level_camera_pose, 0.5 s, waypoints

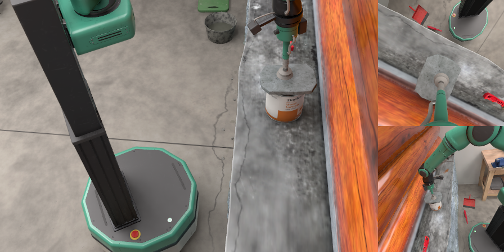R 212 777 790, 8 100 -6, -39 8 92, 40. Camera 1907, -5 78 63, 100 7 0
R553694448508600494461508592040

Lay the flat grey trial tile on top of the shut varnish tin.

R553689448509599493461510591040
